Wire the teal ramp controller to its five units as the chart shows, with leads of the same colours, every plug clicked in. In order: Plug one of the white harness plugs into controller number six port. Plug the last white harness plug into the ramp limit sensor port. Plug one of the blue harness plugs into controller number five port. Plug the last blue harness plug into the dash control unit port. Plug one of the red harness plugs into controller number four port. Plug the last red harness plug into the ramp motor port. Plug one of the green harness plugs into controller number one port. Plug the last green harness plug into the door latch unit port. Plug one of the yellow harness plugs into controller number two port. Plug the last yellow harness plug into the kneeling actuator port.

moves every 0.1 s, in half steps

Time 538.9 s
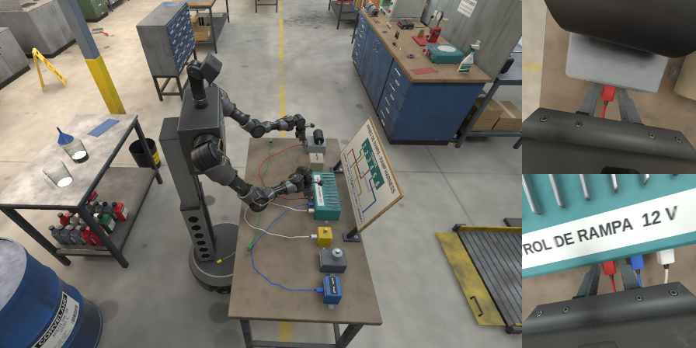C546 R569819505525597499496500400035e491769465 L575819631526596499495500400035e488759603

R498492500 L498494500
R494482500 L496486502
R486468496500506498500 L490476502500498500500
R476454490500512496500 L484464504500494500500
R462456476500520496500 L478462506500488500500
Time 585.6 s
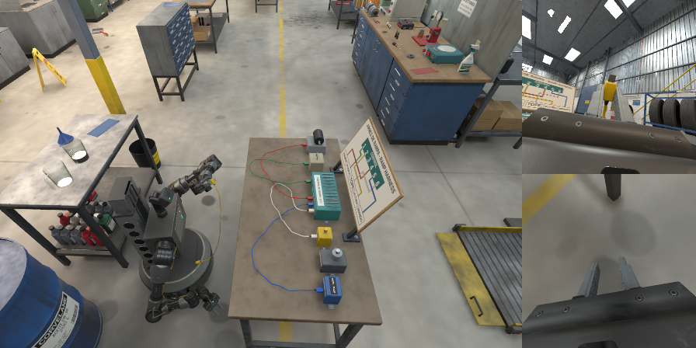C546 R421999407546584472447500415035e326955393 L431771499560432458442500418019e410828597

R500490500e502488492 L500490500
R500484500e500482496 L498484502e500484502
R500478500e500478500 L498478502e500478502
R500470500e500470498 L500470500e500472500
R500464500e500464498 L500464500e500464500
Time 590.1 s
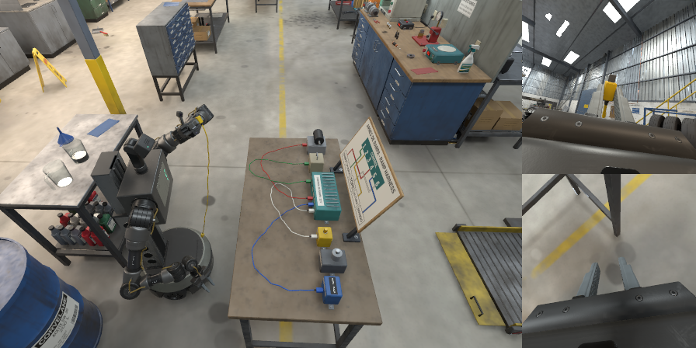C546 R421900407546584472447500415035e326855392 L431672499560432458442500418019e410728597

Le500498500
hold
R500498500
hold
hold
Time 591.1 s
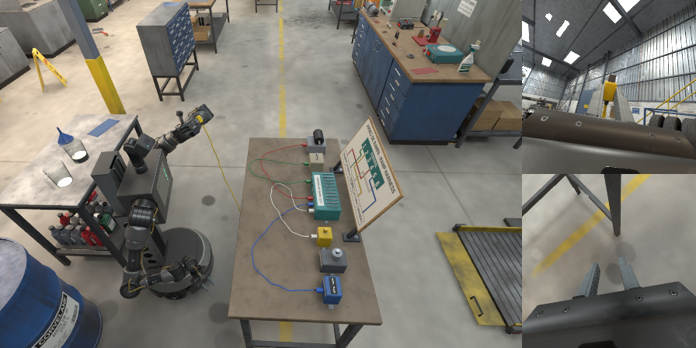C546 R421900407546584472447500415035e326855392 L431671499560432458442500418019e410728597

R500482500e500482498 L498482500e500482500
R500476500e498476500 L498474500e500476500
R500468500e500468498 L498468500e500468500
R500462500e500462498 L500462500e500462502
R500454500e498462506 L500456500e500458500
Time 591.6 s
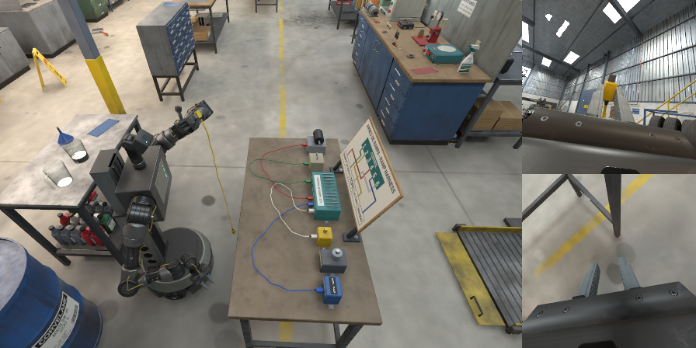C546 R421893407546584472447500415035e326848392 L431664499560432458442500418019e410721597

R500450500e490472526 L500450502e500458500
R500442500e484482548 L498442502e502458498
R500446500e492470528 L498446502e500456498
R500452500e500456502 L500452500e500454500
R502452498e500454498 L500454498e498454500
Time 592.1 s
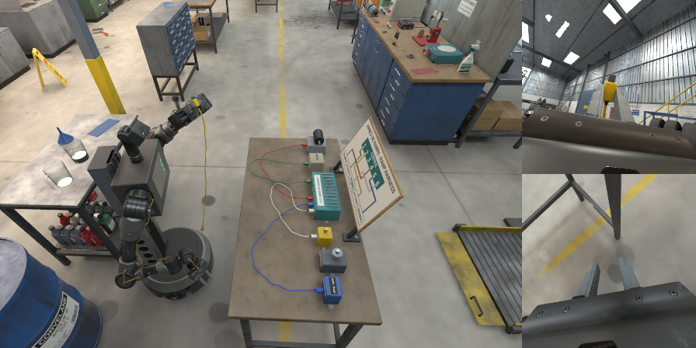C546 R421879407546584471447500415035e324839399 L431650500560432458442499418019e411709596

R500454498e502454496 L500454498e498454500
R500452500e500458502 L498452502e498454500
R500450500e500456502 L498452502e498454500
R500454500e500456500 L500454502e500456500
R500454500e500454498 L500454500e500454500
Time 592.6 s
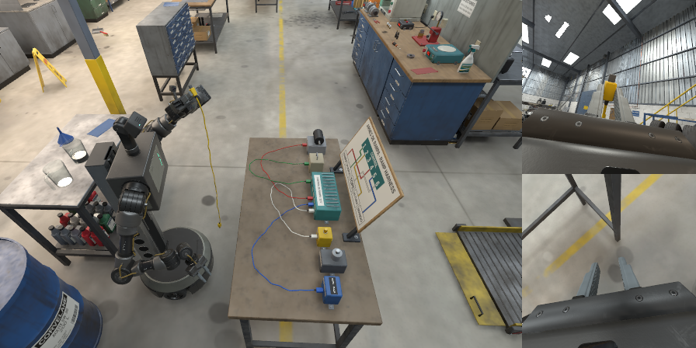C546 R421866407546584471447500415035e324827400 L431638500560432458442500418019e411697596

R500452500e500456500 L500452498e498454500
R500452500e498456502 L500454500e498454500
R500454500e502450488 L500456500e498454502
R500456500e502450488 L498454502e498454502
R500454498e500454498 L498452500e498454500
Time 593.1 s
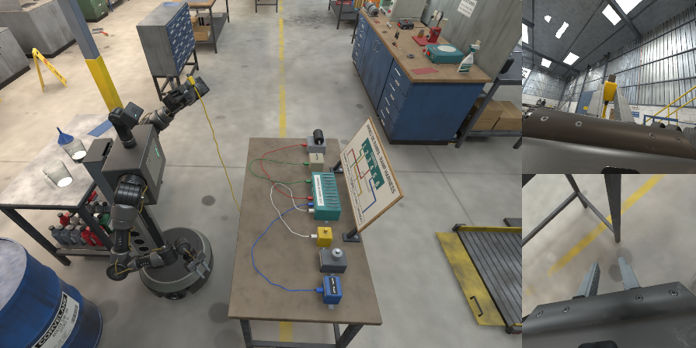C546 R421854407546584471447500415035e324814399 L431625499560432458442500418019e411684596

R498454500e498458504 L500452500e500454500
R500452500e500456500 L500454500e500454500
R500452500e500456498 L500454502e498454500
R500454500e500454496 L500454500e498454500
R500456500e502452494 L500454500e498454500
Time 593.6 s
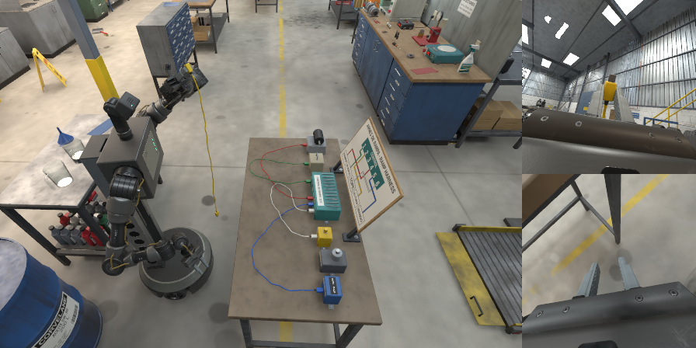C546 R421841407546584471447500415035e324802399 L431613499560432458442500418019e411672596

R500454500e500458502 L498452500e500454500
R500454500e500454496 L498454500e498454502
R500454500e500454494 L500456502e498454500
R500452500e498458504 L500452502e500456500
R500452500e500456500 L500452500e500454500
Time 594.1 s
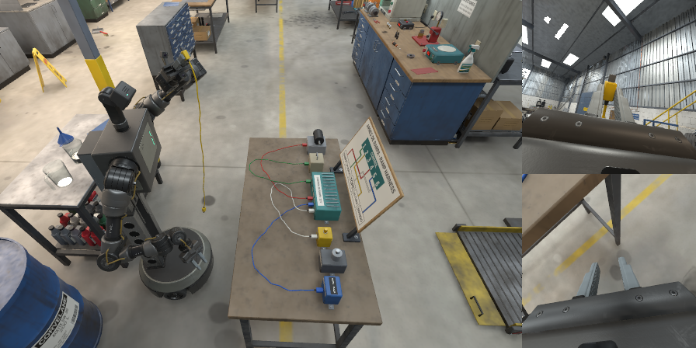C546 R421829407546584471447500415035e324789399 L431600499560432458442500418019e411659596

R500454500e502452492 L500454500e498454500
R500454500e502452494 L498454500e498454500
R498454500e500454498 L498454500e498454500
R500456500e504448486 L500456500e498452502
R500462500e512436462 L500462500e496452504
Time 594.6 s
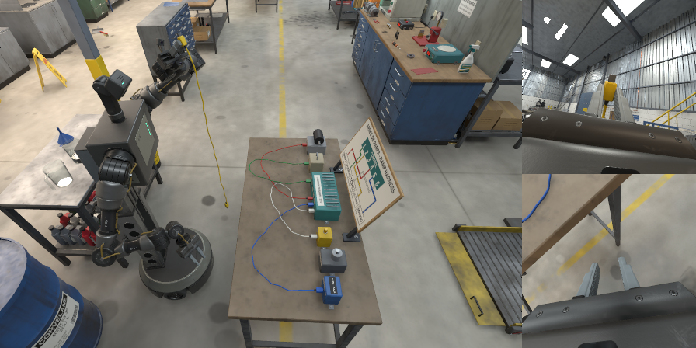C546 R421817407546584471447500415035e324776397 L431588499560432458442500418019e411647596

R500470500e514438458 L500468500e496458504
R500478500e506460478 L500476500e498470502
R498486502e498484498 L500484500e500484500
R498492502e496496504 L500490502e500494500
Le500498500
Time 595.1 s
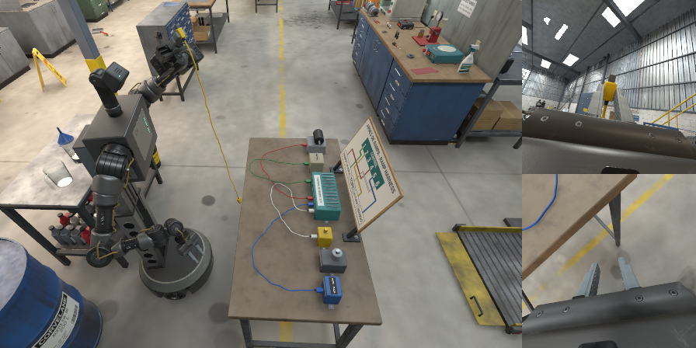C546 R421812407546584472447500415035e326766392 L431583499560432458442500418019e410640597

hold
R500498500
hold
hold
hold
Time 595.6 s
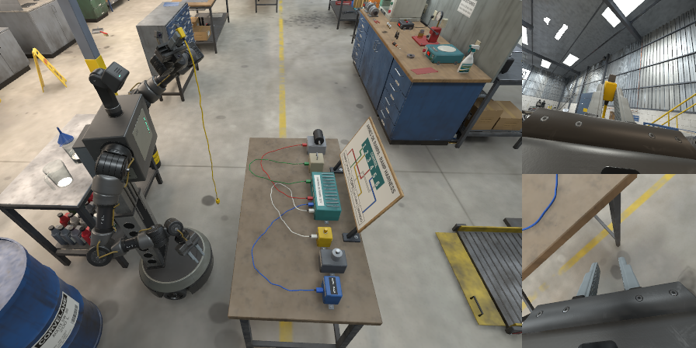C546 R421811407546584472447500415035e325767393 L431583499560432458442500418019e410640597

hold
hold
hold
hold
hold
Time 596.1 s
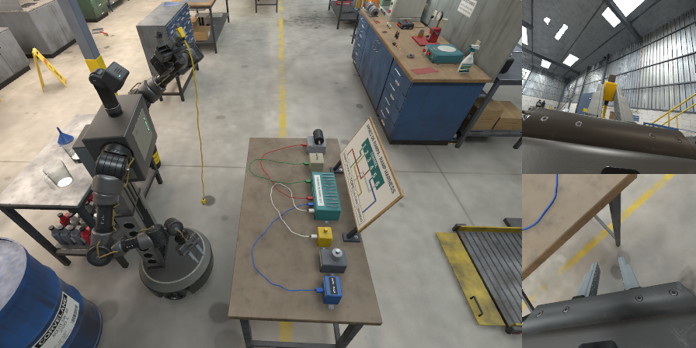C546 R421811407546584472447500415035e325767393 L431583499560432458442500418019e410640597

hold
hold
hold
hold
hold
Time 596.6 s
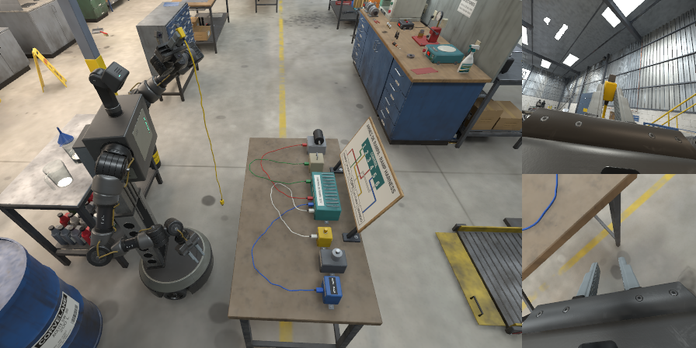C546 R421811407546584472447500415035e325767393 L431583499560432458442500418019e410640597

hold
hold
hold
hold
hold
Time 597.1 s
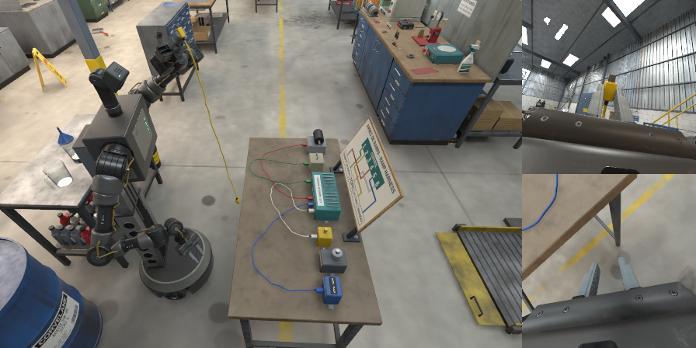C546 R421811407546584472447500415035e325767393 L431583499560432458442500418019e410640597

hold
hold
hold
hold
hold
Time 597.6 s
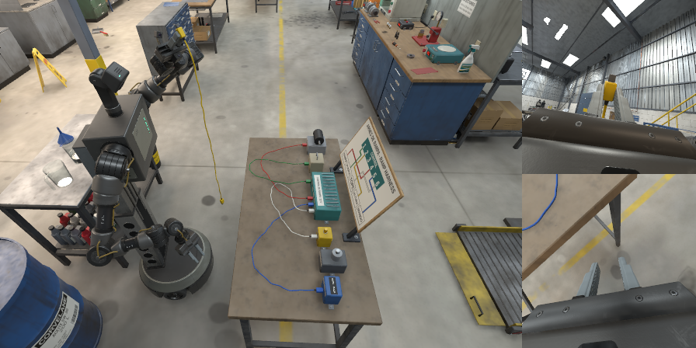C546 R421811407546584472447500415035e325767393 L431583499560432458442500418019e410640597

hold
hold
hold
hold
hold
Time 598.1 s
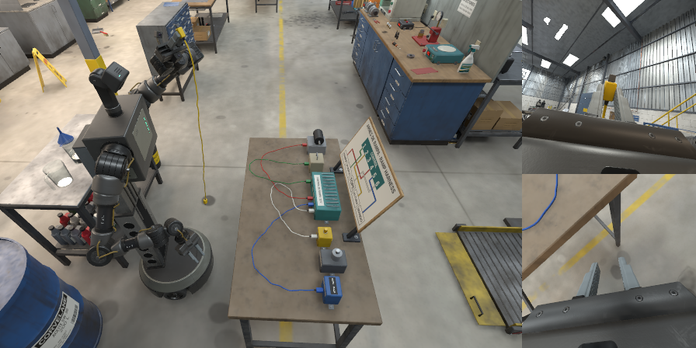C546 R421811407546584472447500415035e325767393 L431583499560432458442500418019e410640597

hold
hold
hold
hold
hold
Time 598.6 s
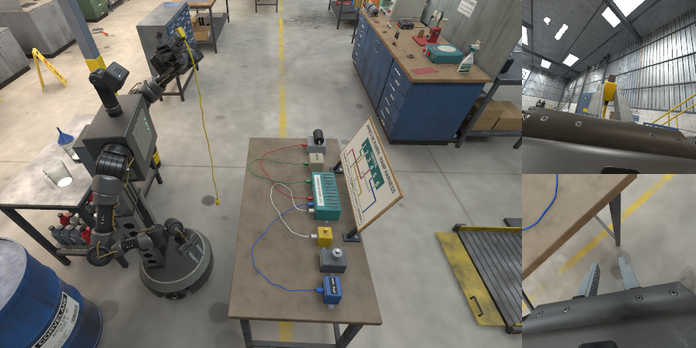C546 R421811407546584472447500415035e325767393 L431583499560432458442500418019e410640597

hold
hold
hold
hold
hold
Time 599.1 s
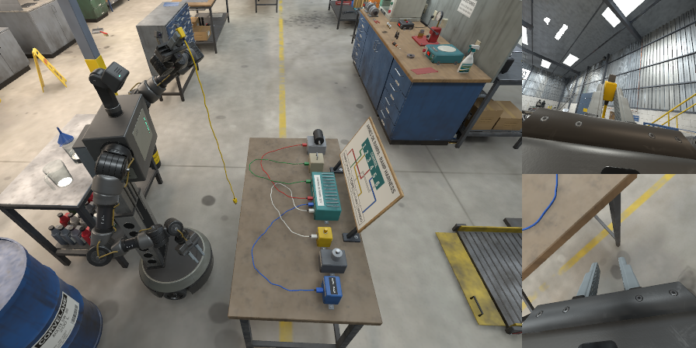C546 R421811407546584472447500415035e325767393 L431583499560432458442500418019e410640597

hold
hold
hold
hold
hold
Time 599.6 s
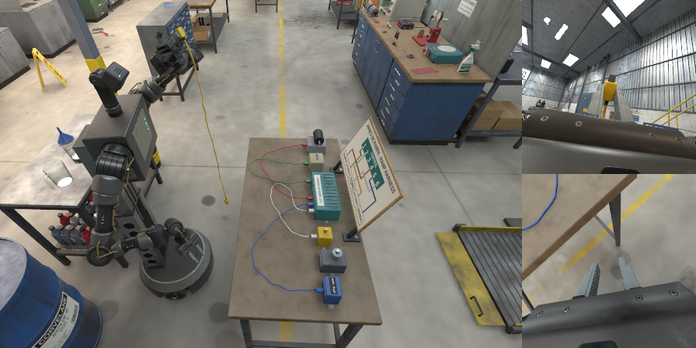C546 R421811407546584472447500415035e325767393 L431583499560432458442500418019e410640597

hold
hold
hold
hold
hold
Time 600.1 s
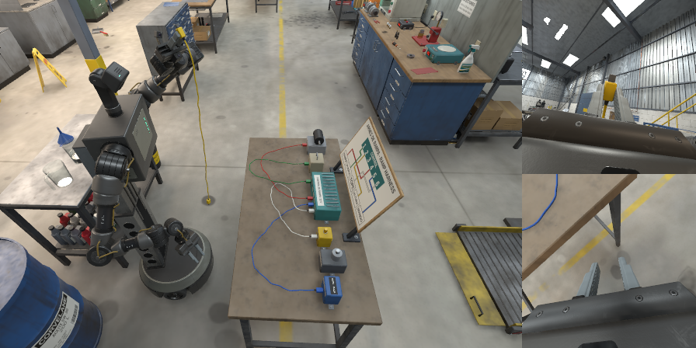C546 R421811407546584472447500415035e325767393 L431583499560432458442500418019e410640597

hold
hold
hold
hold
hold
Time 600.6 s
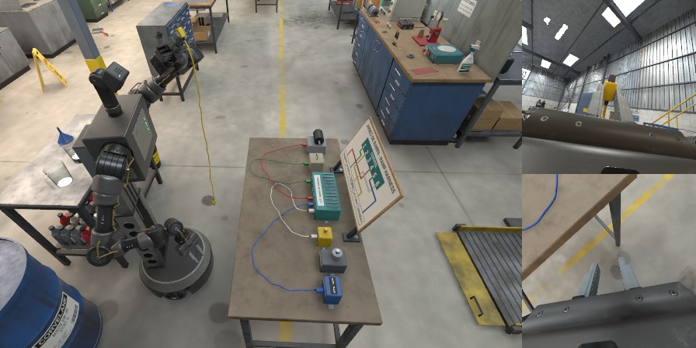C546 R421811407546584472447500415035e325767393 L431583499560432458442500418019e410640597

hold
hold
hold
hold
hold
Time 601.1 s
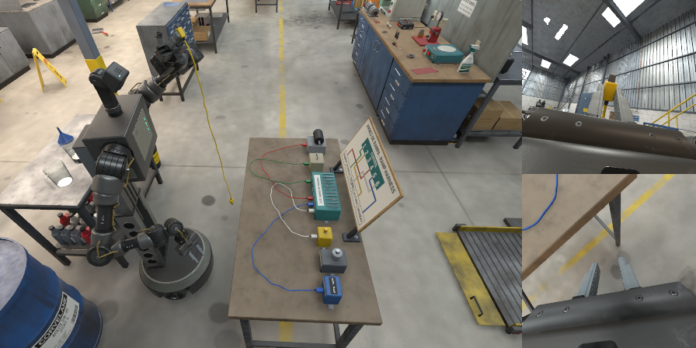C546 R421811407546584472447500415035e325767393 L431583499560432458442500418019e410640597

hold
hold
hold
hold
hold
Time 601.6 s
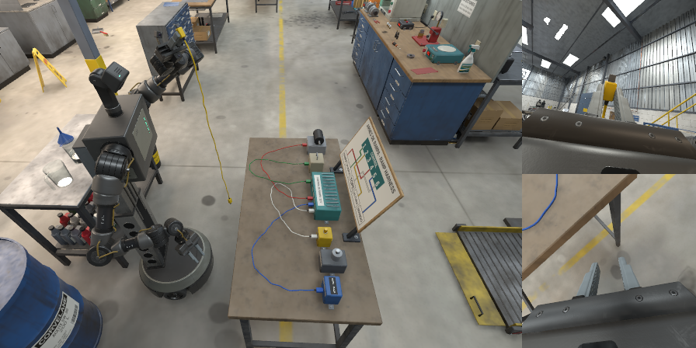C546 R421811407546584472447500415035e325767393 L431583499560432458442500418019e410640597

hold
hold
hold
hold
hold
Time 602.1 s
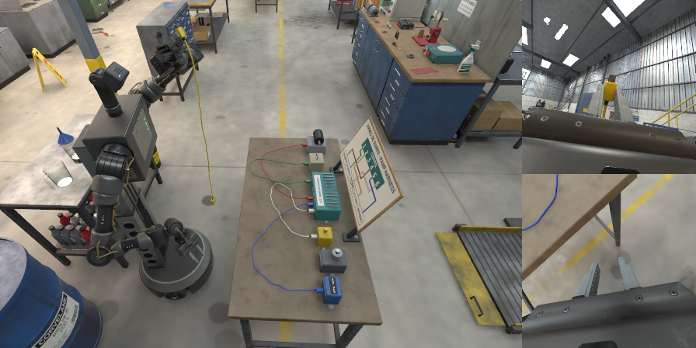C546 R421811407546584472447500415035e325767393 L431583499560432458442500418019e410640597

hold
hold
hold
hold
hold
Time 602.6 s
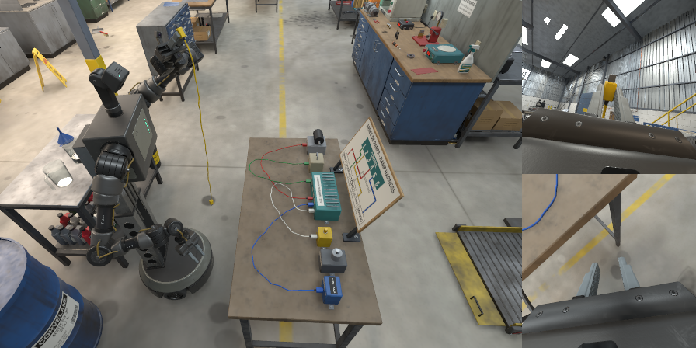C546 R421811407546584472447500415035e325767393 L431583499560432458442500418019e410640597

hold
hold
hold
hold
hold
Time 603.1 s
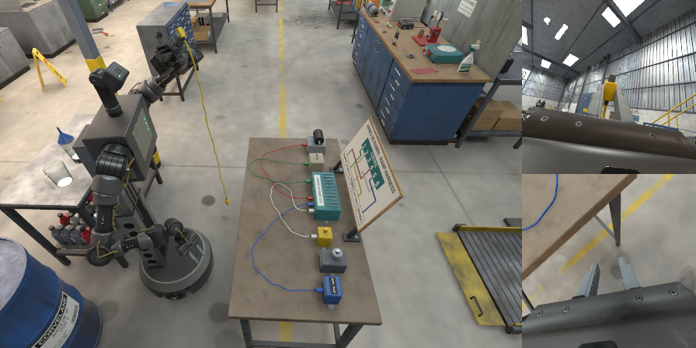C546 R421811407546584472447500415035e325767393 L431583499560432458442500418019e410640597

hold
hold
hold
hold
hold
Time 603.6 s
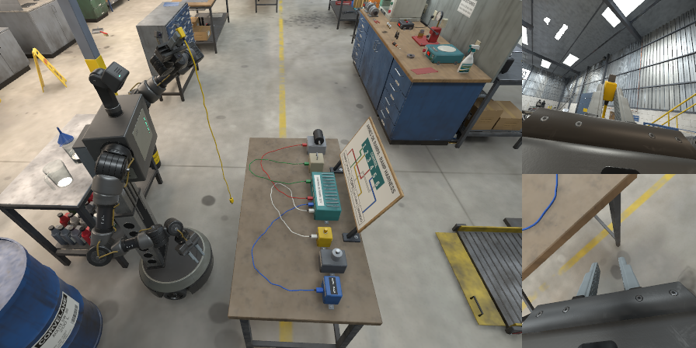C546 R421811407546584472447500415035e325767393 L431583499560432458442500418019e410640597

hold
hold
hold
hold
hold
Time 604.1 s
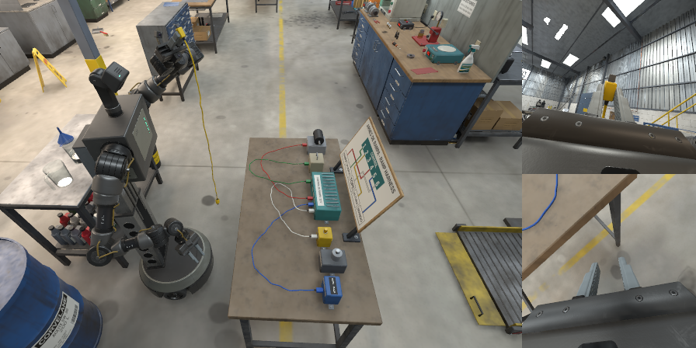C546 R421811407546584472447500415035e325767393 L431583499560432458442500418019e410640597

hold
hold
hold
hold
hold
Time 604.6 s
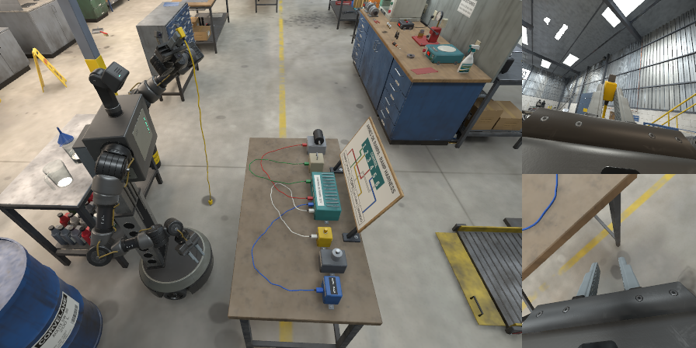C546 R421811407546584472447500415035e325767393 L431583499560432458442500418019e410640597

hold
hold
hold
hold
hold
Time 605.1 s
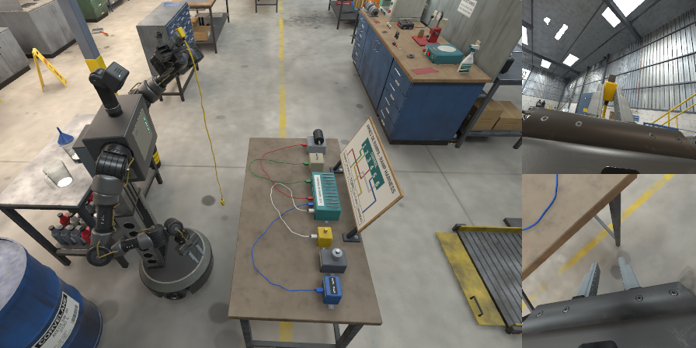C546 R421811407546584472447500415035e325767393 L431583499560432458442500418019e410640597

hold
hold
hold
hold
hold
